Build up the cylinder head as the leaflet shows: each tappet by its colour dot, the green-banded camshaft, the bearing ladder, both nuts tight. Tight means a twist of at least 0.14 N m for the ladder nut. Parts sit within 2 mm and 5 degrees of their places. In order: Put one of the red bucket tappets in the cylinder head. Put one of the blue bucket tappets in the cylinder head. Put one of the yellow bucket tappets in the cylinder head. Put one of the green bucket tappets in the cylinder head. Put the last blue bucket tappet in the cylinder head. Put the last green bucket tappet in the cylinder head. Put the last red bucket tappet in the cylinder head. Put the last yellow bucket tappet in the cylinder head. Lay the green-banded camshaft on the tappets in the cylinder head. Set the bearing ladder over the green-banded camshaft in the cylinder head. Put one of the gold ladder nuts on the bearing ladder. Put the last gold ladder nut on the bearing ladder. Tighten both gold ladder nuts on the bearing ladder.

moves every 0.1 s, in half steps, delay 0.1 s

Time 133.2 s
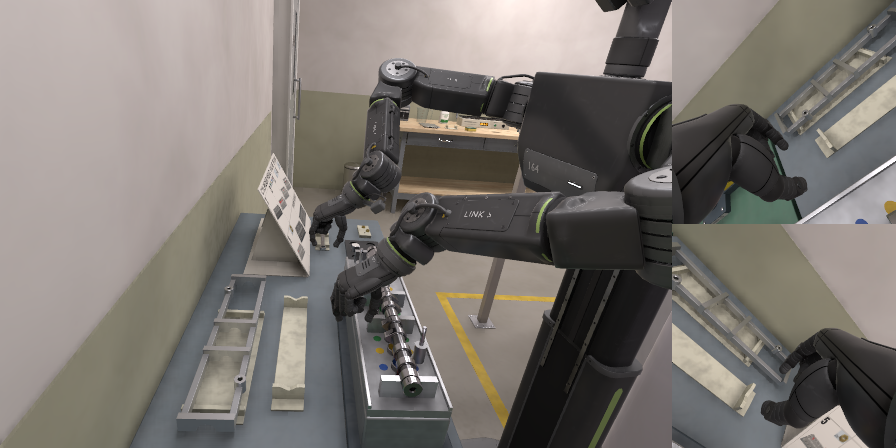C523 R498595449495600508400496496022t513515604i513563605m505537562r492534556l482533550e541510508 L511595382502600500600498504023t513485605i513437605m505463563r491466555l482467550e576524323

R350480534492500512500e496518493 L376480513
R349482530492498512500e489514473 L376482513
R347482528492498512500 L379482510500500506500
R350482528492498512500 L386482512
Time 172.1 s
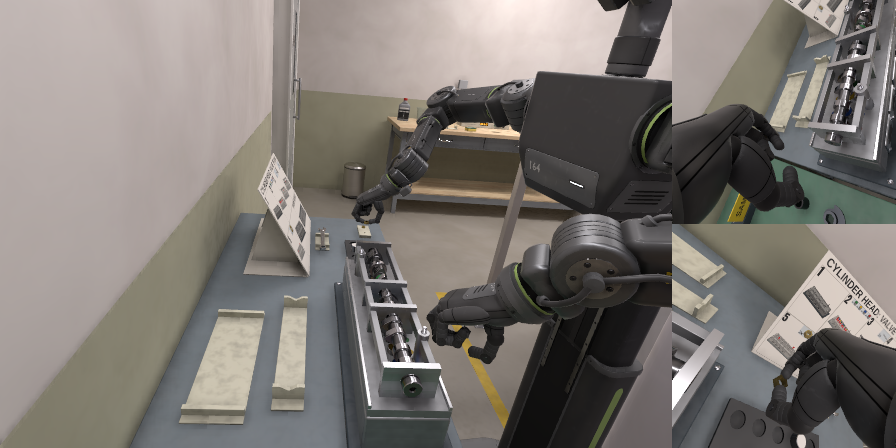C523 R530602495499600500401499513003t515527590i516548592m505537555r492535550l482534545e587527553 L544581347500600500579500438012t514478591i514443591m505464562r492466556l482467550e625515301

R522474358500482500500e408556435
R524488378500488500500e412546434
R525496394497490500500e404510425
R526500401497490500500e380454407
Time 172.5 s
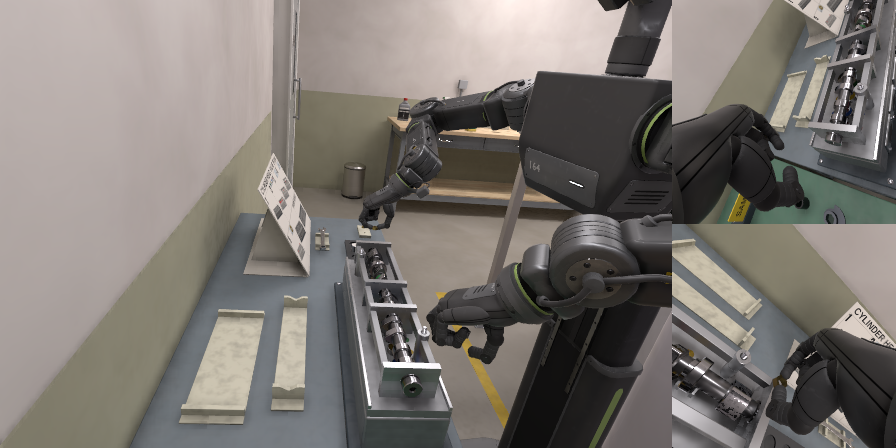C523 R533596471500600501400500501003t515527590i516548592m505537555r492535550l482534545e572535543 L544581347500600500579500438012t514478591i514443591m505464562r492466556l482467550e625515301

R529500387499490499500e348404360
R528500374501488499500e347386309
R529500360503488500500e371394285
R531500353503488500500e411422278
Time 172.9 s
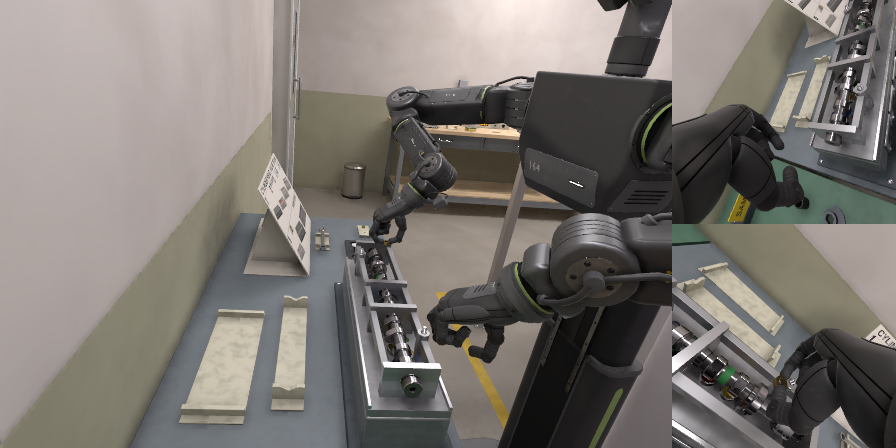C523 R537597451500600499400500494003t515527590i516548592m505537555r492535550l482534545e549525522 L544581347500600500579500438012t514478591i514443591m505464562r492466556l482467550e625515301

R537498347503486500500e449446290
R541498346500486500500e478454295
R540500348500486500500e500474316
R535502352499486499500e516498342
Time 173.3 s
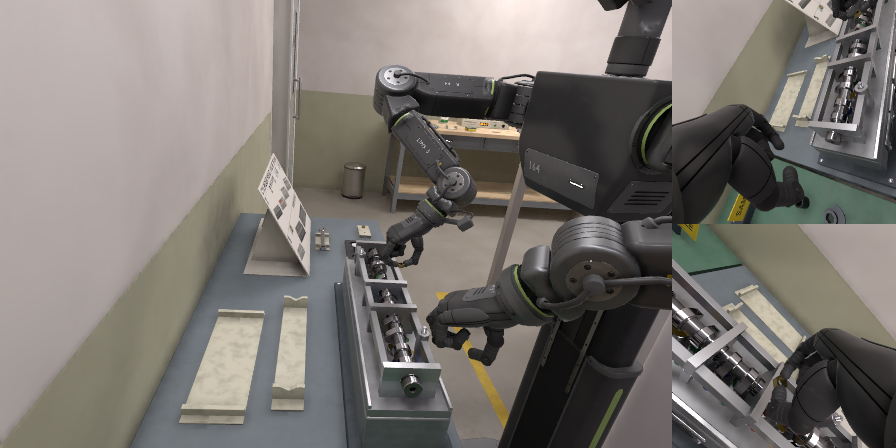C523 R542597425500600501401500487003t515527590i516548592m505537555r492535550l482534545e536513485 L544581346500600500579500438012t514478591i514443591m505464562r492466556l482467550e625515301

R527508367499488499500e518524383
R519512388e518552422
R510514413497496500500e514560452
R504516434e513558467
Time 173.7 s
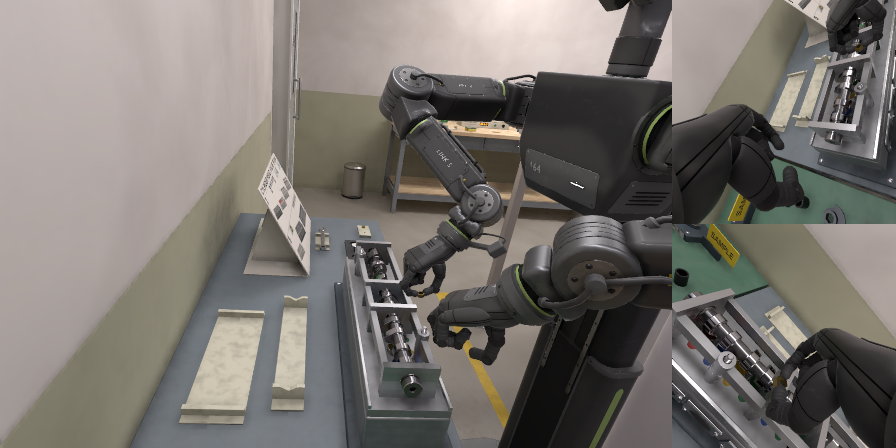C523 R546598401500600501402500480003t515527590i516548592m505537555r492535550l482534545e539515463 L544581346500600500579500438012t514478591i514443591m505464562r492466556l482467550e625515301

R502510460
hold
hold
R501500501
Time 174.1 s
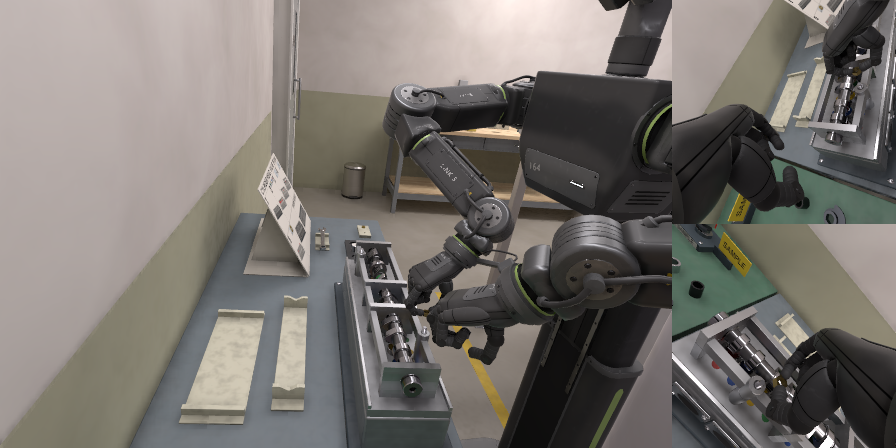C523 R546601392500600500402500480003t515527590i516548592m505537555r492535550l482534545e540522458 L544581347500600500579500438012t514478591i514443591m505464562r492466556l482467550e625515301

hold
hold
R502508496
R500518492e506526492
R502524490e506532495
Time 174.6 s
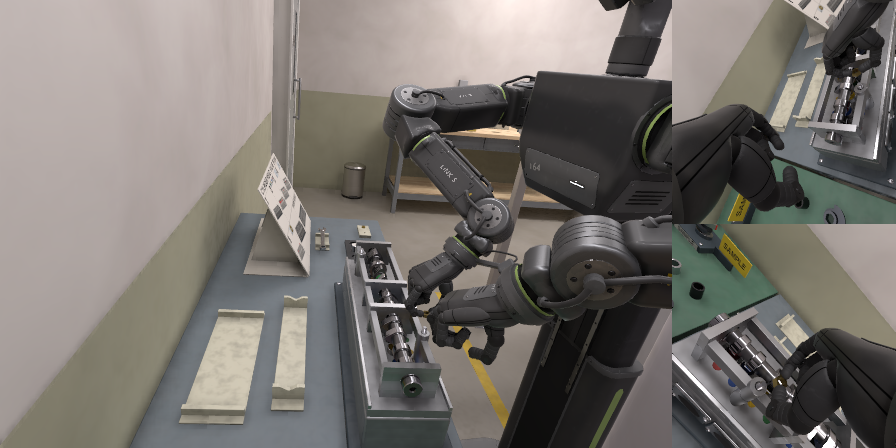C523 R546601392500600500402500480003t515527590i516548592m505537555r492535550l482534545e540523458 L544581347500600500579500438012t514478591i514443591m505464562r492466556l482467550e625515301

R500522494e506532497
R500516500
R501510504
hold
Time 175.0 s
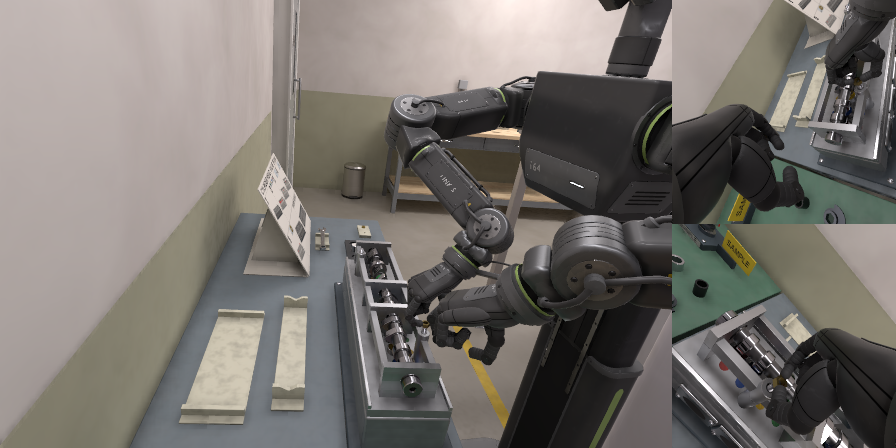C523 R546605390500600500402500480003t515527590i516548592m505537555r492535550l482534545e541528457 L544581346500600500579500438012t514478591i514443591m505464562r492466556l482467550e625515301

R504502502
R503502500
hold
R500502503
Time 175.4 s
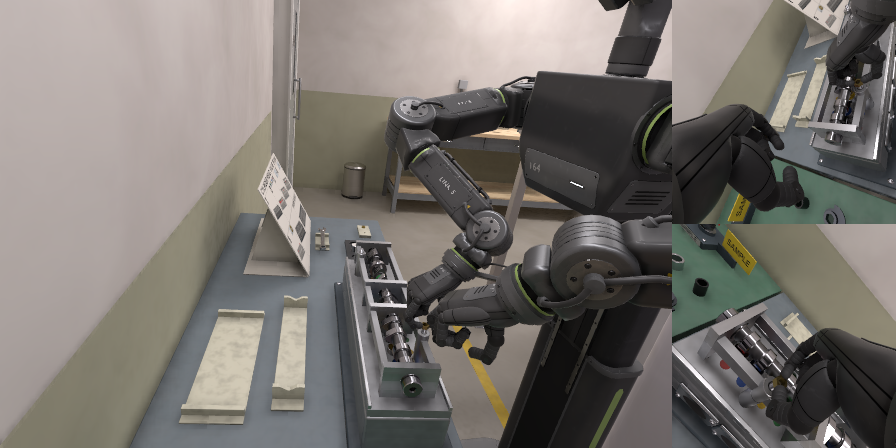C523 R546606390500600500402500480003t515527590i516548592m505537555r492535550l482534545e541528457 L544581347500600500579500438012t514478591i514443591m505464562r492466556l482467550e625515301

hold
R500502503
R503502503
R503504503
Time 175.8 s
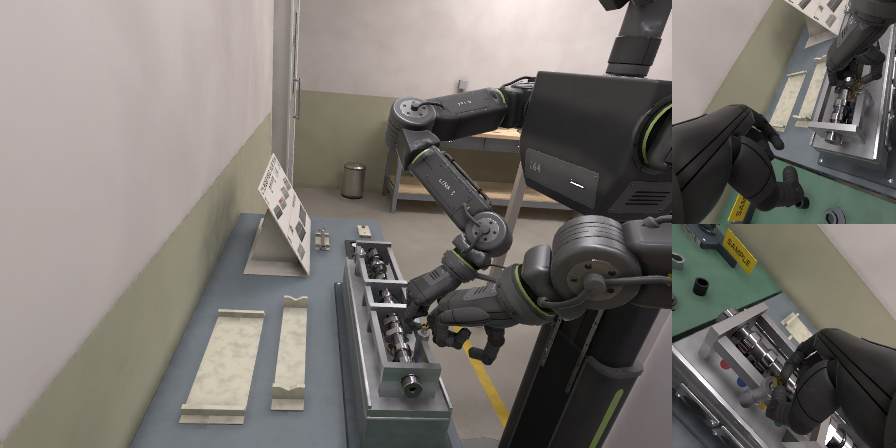C523 R546606390500600500402500480003t515526590i516548592m505537555r492535550l482534545e541529457 L544581346500600500579500438012t514478591i514443591m505464562r492466556l482467550e625515301

R503504503
R500504503
hold
hold
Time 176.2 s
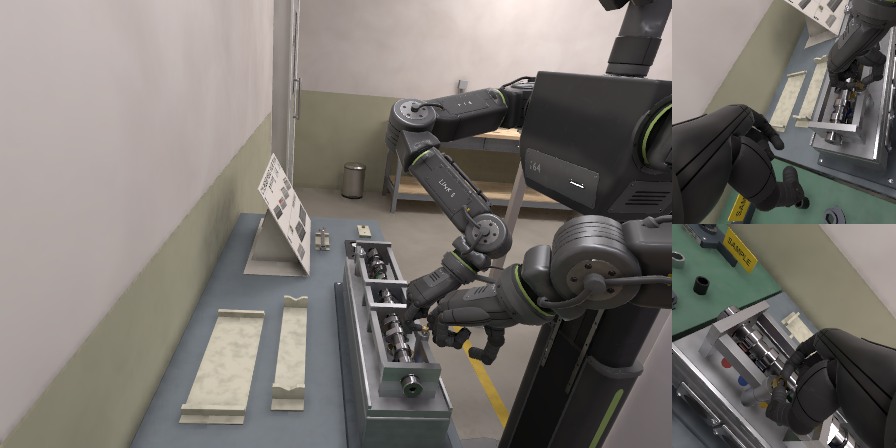C523 R546607390500600500402500480003t515526590i516548592m505537555r492535550l482534545e542529457 L544581346500600500579500438012t514478591i514443591m505464562r492466556l482467550e625515301

hold
Rt500502500i500498499
Rt499500500i500500501
Rt500499500i500501500
Rt500498500i500502500
Rt500497500i500503500
Rt500497500i500503500
Rt499493500i499509500m500500503r500500502l500500501
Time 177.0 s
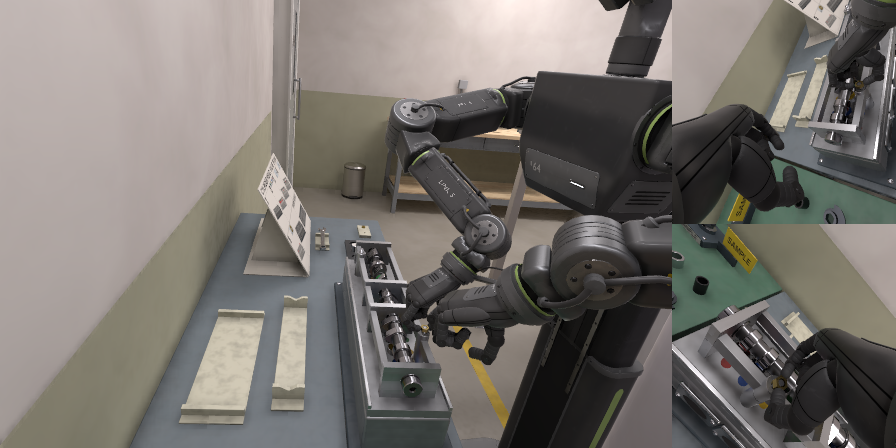C523 R546607390500600500402500480008t515523591i516550592m505537555r492535550l482534545e542529457 L544581346500600500579500438012t514478591i514443591m505464562r492466556l482467550e625515301

Rt499496500m500500505r500500503
Rt500499500m500500505
Rt500502500i499502500m500500504r500500502l500500501
R503484503r500500502l500500501 L501500507
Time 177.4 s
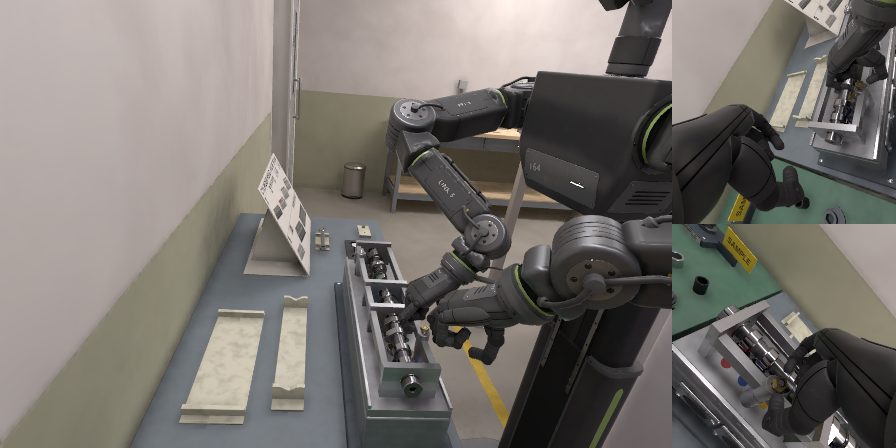C523 R546607390500600500402500480015t514519591i515558592m505536560r492535553l482534546e542529457 L544581346500600500579500438012t514478591i514443591m505464562r492466556l482467550e625515301

R503460503l500500501e494462497 L502500514
R501442518500502500500m500500501l500500501e488440508 L502502523
R498440545500504500500r500500501l500500501e485426522 L502502526
R492454586500508500500l500500501e479428551 L502504526
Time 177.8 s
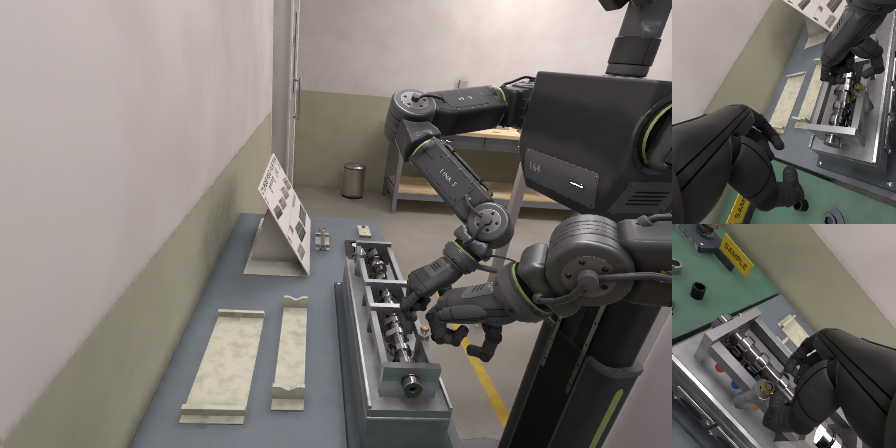C523 R546601391500600500402500480014t514520591i514558592m505536562r492534554l482534547e541524457 L544581348500600500579500438012t514478591i514443591m505464562r492466556l482467550e625515301

R486474624500512500500r500499501l501499502e478440580 L502504526
R483488651501514499500e478458609 L502506528
R481494663501516499500e484470625 L503504530501498501500
R481498666501516499500l500500501e494476633 L504514543500492500500
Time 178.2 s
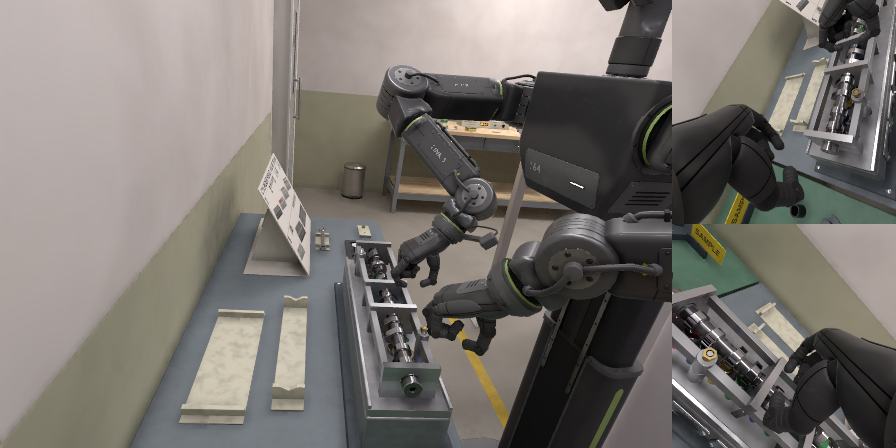C523 R543596411500600499401500486014t514521591i514558592m505536562r492534555l482533549e537514470 L544582352500600500579500439012t514478591i514443591m505464562r492466556l482467550e622515301

R481498666503516500500e503474640 L504528561500482500500
R482498668503516500500e517476647 L505540582499474501500
R482498668503516500500e531474653 L507548597499470501500
R482498668501518499500e549478661 L506550605500468500500
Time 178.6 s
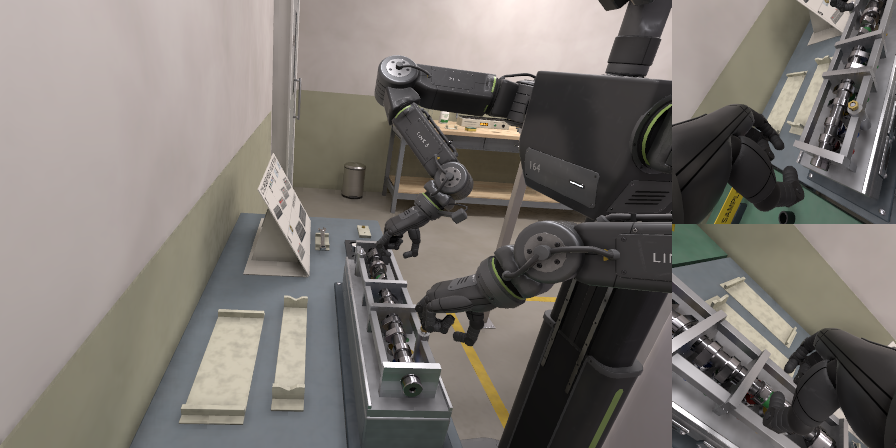C523 R540596439499600500400499496014t514521591i514558592m505536562r492534556l482533550e537509493 L544588363500600499585499447012t514478591i514443591m505464562r492466556l482467550e616516302

R482500668500518500500e575496680 L508552607501466501500
R484500666500518500500e611524699 L506552595503468503500
R484500666500516500500e655548708 L506554575501474504500
R487504666500516500500e684560687 L505554550501482501500
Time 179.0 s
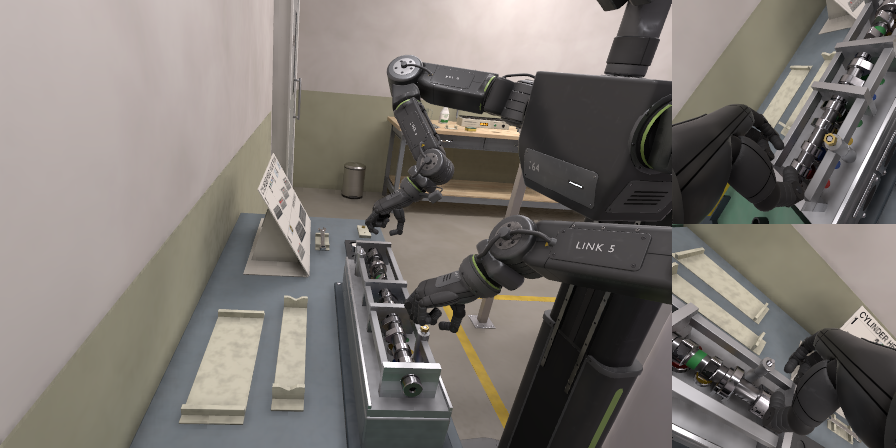C523 R537596467500600499400500506014t514521591i514558592m505536562r492534556l482533550e549508524 L545597379501600500593499464012t514478591i514443591m505464562r492466556l482467550e600524307

R490512664501518501500e698560649 L504554526e472534517
R494522663501524501500e686552603 L504542510
R500530663503532500500 L503524500
R502540663503540500500
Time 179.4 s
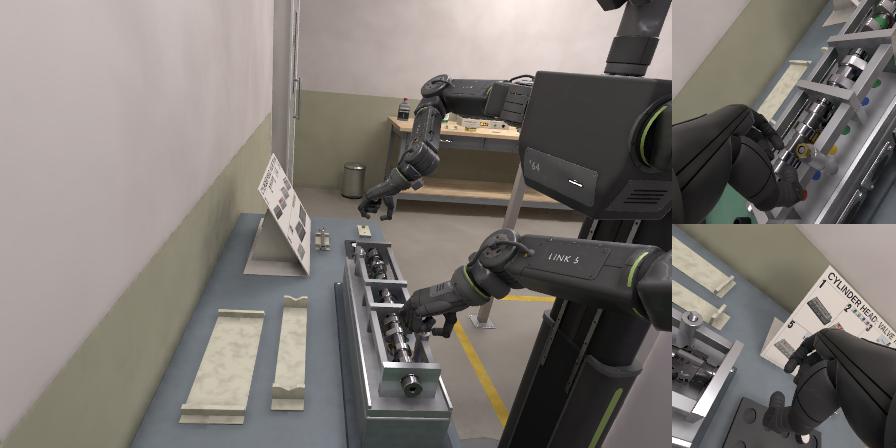C523 R535598495500600499401500517014t514521591i514558592m505536562r492534555l482533550e582518552 L546605385500600500595500469012t514478591i514443591m505464562r492466556l482467550e594531312

R506548657501542501500
R508554655501544501500e563496516 L500500497
R513558653501544501500e541492512
R514558652501544501500e522490504
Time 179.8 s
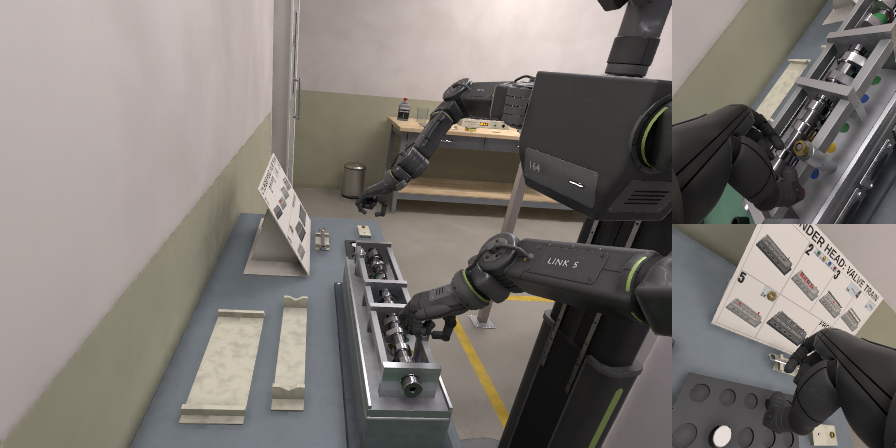C523 R536607522500600499409500540014t514521591i514558592m505536562r492534555l482533550e600520557 L546606384500600500595500469012t514478591i514443591m505464562r492466556l482467550e594532312

R514558652503542500500
R511558652503542500500
R511558652501542499500
R512558649500544500500
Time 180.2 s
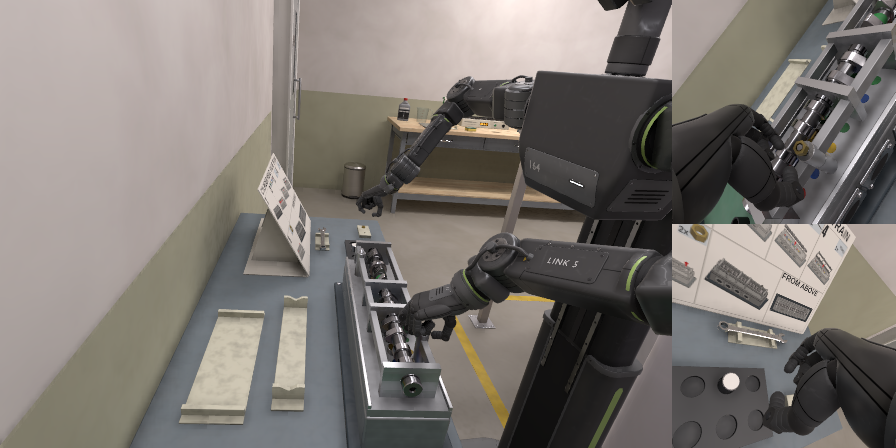C523 R538617549500600500421500562014t514521591i514558592m505536562r492534555l482533550e604518558 L546606384500600500595500469012t514478591i514443591m505464562r492466556l482467550e594532312

R510558648501544501500
R510560648501542501500
R508564645501538501500e436540480
R504562626503528500500e437548476
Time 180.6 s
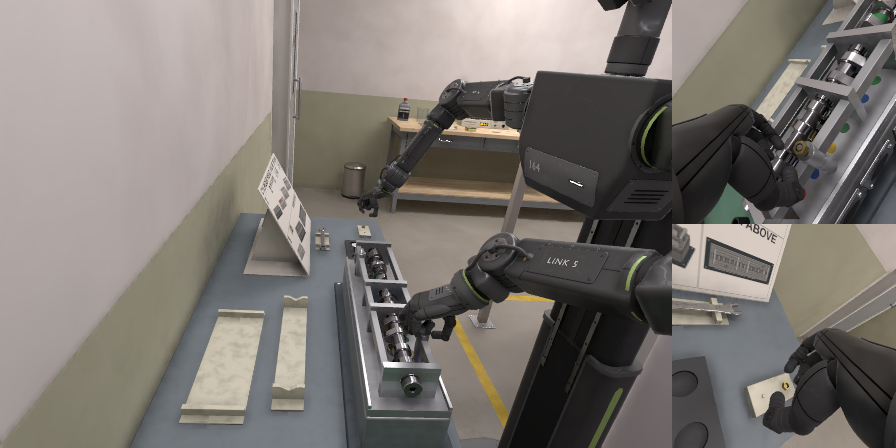C523 R540628575500600499439501579014t514521591i514558592m505536562r492534555l482533550e598521557 L546606384500600500595500469012t514478591i514443591m505464562r492466556l482467550e594532312

R501556596503516500500
R500540559
R502522528
hold
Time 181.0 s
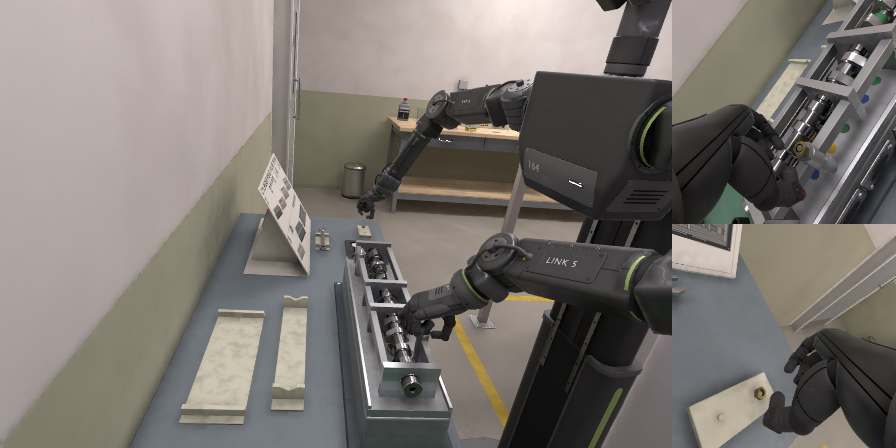C523 R541637591500600500447500585014t514521591i514558592m505536562r492534555l482533550e589528553 L545606384500600500595500469012t514478591i514443591m505464562r492466556l482467550e594532312

R501502499
hold
hold
hold
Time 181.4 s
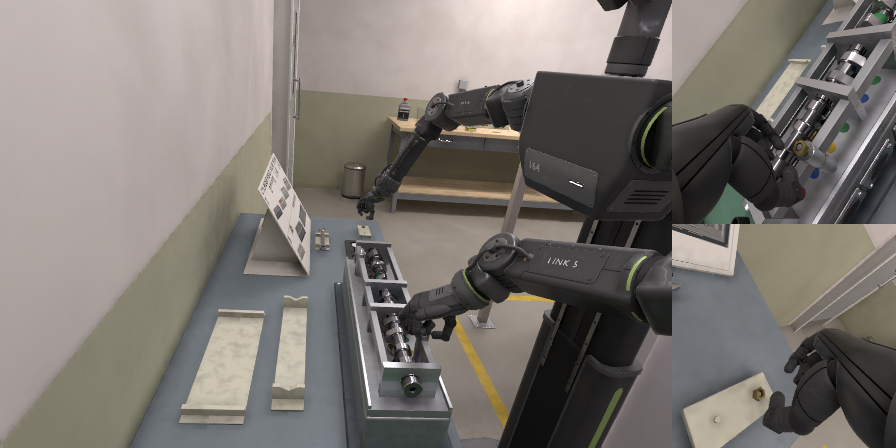C523 R541637592500600500447500585014t514521591i514558592m505536562r492534555l482533550e587530553 L546606384500600500595500469012t514478591i514443591m505464562r492466556l482467550e594532312

hold
R500498497
R499498496
L502500496
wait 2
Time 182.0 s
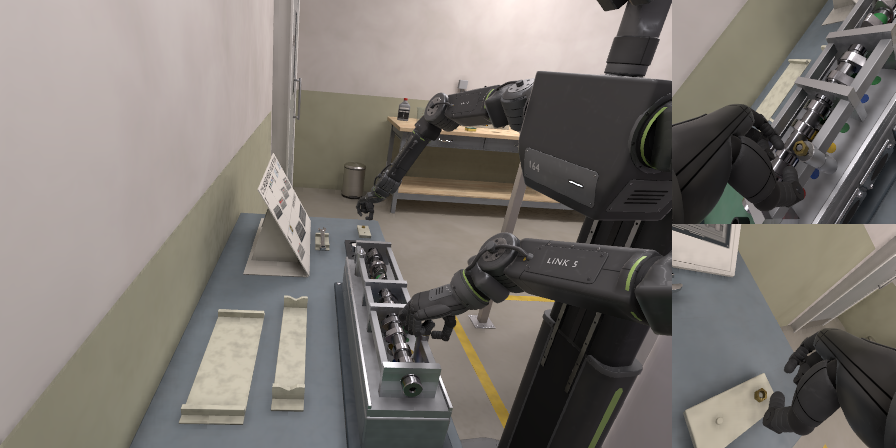C523 R540637592500600500447500585014t514521591i514558592m505536562r492534555l482533550e587530552 L545606384500600500595500469012t514478591i514443591m505464562r492466556l482467550e594532312

hold
R504518499500502500500
R506536497
R504546496
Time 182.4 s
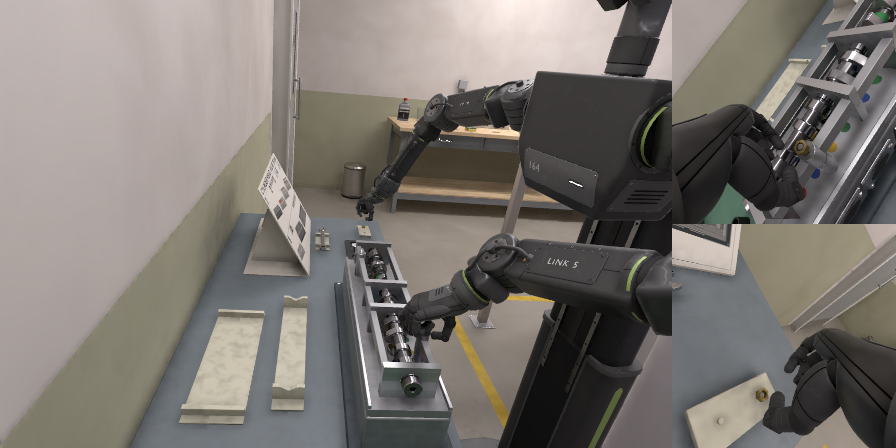C523 R541639592500600500447500585014t514521591i514558592m505536562r492534555l482533550e587531552 L545606384500600500595500469012t514478591i514443591m505464562r492466556l482467550e594532312

R504542496
R503532497500500500500
R503526497
R504514499
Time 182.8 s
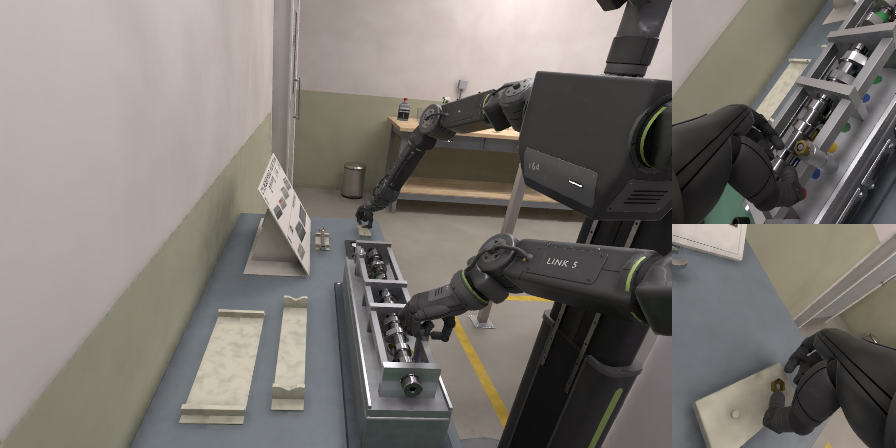C523 R541646591500600500448500585014t514521591i514558592m505536562r492534555l482533550e584538549 L545606384500600500595500469012t514478591i514443591m505464562r492466556l482467550e594532312

hold
R503504497
hold
Rt500499500 L501498501
Ri500501501
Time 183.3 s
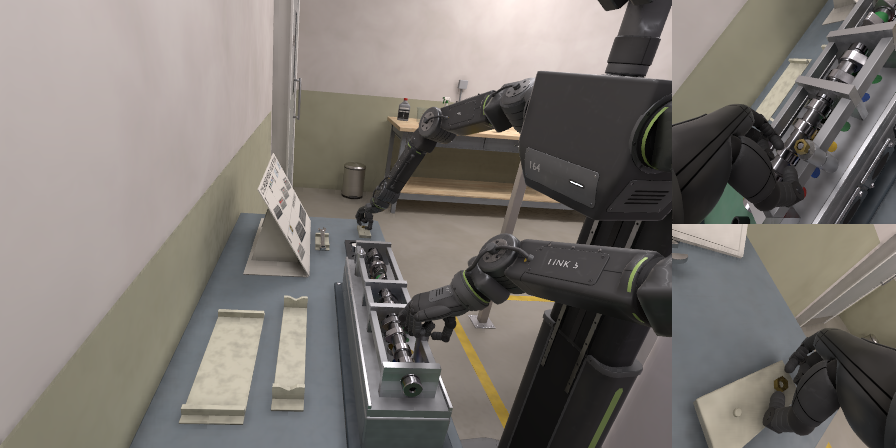C523 R541647591500600500448500585014t514521590i514558591m505536562r492534555l482533550e583540548 L545606384500600500595500469012t514478591i514443591m505464562r492466556l482467550e594532312

Rt500505500i500496501
Rt500504500
R503502497
Rt500502500i500496501
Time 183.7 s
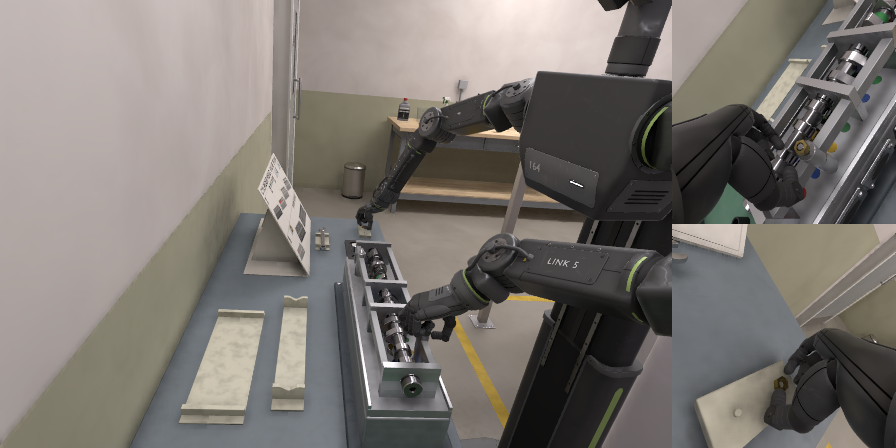C523 R541647591500600500448500585009t514524590i515555591m505536562r492534555l482533550e583540548 L545606384500600500595500469012t514478591i514443591m505464562r492466556l482467550e594532312

Ri500496501
Rt500502501
Rt500503501i500496501
Ri500496501
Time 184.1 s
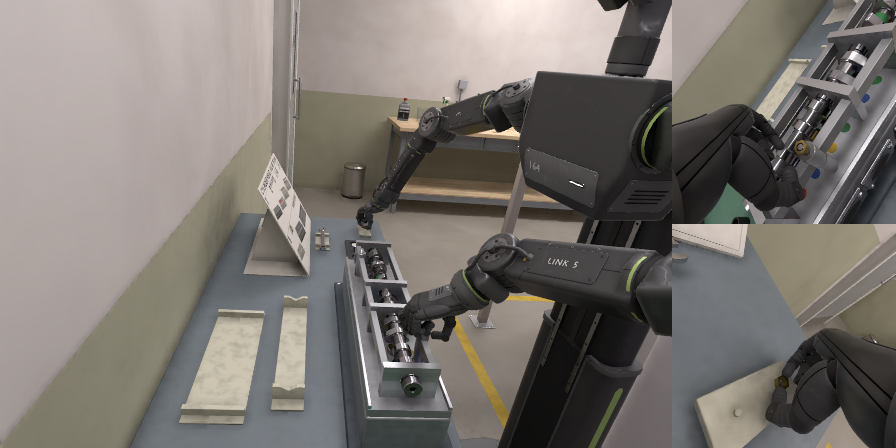C523 R541647591500600500448500585005t514525590i515551591m505536562r492534555l482533550e583540548 L545606384500600500595500469012t514478591i514443591m505464562r492466556l482467550e594532312

Rt500503500i500496501
Rt500500499i500499500
Rt501502499i501498499m500500498r500500498l500500498
Rm500500497
